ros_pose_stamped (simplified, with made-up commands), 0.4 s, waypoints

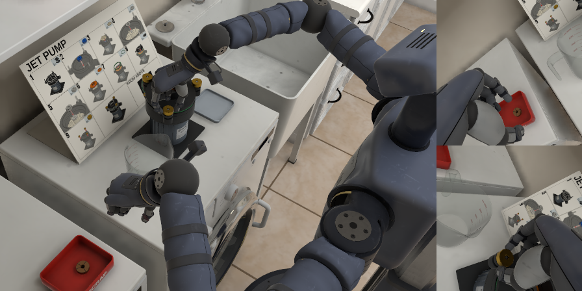R 585 6 178, 0 0 -100, 73 69 0, 15, tips 14 26 125, 15 66 125, 6 44 69, -10 41 62, -21 40 56. L 462 321 216, 0 0 -100, -100 0 0, 25, tips 14 -19 125, 15 -74 125, 7 -43 74, -10 -40 66, -22 -39 60. Base. Camera 118 760 1059, 26 -61 -75, -86 -49 11
right_pose: {position: {x: 0.5853, y: 0.0065, z: 0.1778}, orientation: {x: -0.396, y: -0.918, z: 0.000, w: 0.000}}
right_gripper: {position: 0.0149}
right_thumb: {thumb_x: 0.0144, thumb_y: 0.0255, thumb_z: 0.1247}
right_index: {index_x: 0.0154, index_y: 0.0664, index_z: 0.1252}
right_middle: {middle_x: 0.0063, middle_y: 0.0444, middle_z: 0.0690}
right_ring: {ring_x: -0.0099, ring_y: 0.0412, ring_z: 0.0619}
right_little: {little_x: -0.0211, little_y: 0.0404, little_z: 0.0559}
left_pose: {position: {x: 0.4622, y: 0.3212, z: 0.2164}, orientation: {x: 0.707, y: -0.707, z: 0.002, w: 0.001}}
left_gripper: {position: 0.0253}
left_thumb: {thumb_x: 0.0145, thumb_y: -0.0186, thumb_z: 0.1246}
left_index: {index_x: 0.0149, index_y: -0.0743, index_z: 0.1253}
left_middle: {middle_x: 0.0065, middle_y: -0.0434, middle_z: 0.0737}
left_ring: {ring_x: -0.0101, ring_y: -0.0404, ring_z: 0.0664}
left_little: {little_x: -0.0215, little_y: -0.0393, little_z: 0.0598}
base: {forward: 0.0000, left: 0.0000, turn_left: 0.000}

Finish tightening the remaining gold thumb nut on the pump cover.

right_pose: {position: {x: 0.5853, y: 0.0068, z: 0.1776}, orientation: {x: -0.398, y: -0.917, z: 0.001, w: 0.000}}
right_gripper: {position: 0.0106}
right_thumb: {thumb_x: -0.0002, thumb_y: 0.0299, thumb_z: 0.1243}
right_index: {index_x: 0.0315, index_y: 0.0627, index_z: 0.1253}
right_middle: {middle_x: 0.0063, middle_y: 0.0444, middle_z: 0.0681}
right_ring: {ring_x: -0.0100, ring_y: 0.0412, ring_z: 0.0616}
right_little: {little_x: -0.0211, little_y: 0.0405, little_z: 0.0555}
left_pose: {position: {x: 0.4627, y: 0.3220, z: 0.2172}, orientation: {x: 0.707, y: -0.707, z: 0.002, w: 0.001}}
left_gripper: {position: 0.0258}
left_thumb: {thumb_x: 0.0146, thumb_y: -0.0186, thumb_z: 0.1247}
left_middle: {middle_x: 0.0065, middle_y: -0.0435, middle_z: 0.0739}
left_ring: {ring_x: -0.0101, ring_y: -0.0406, ring_z: 0.0664}
left_little: {little_x: -0.0208, little_y: -0.0389, little_z: 0.0588}
base: {forward: -0.0001, left: 0.0000, turn_left: 0.000}
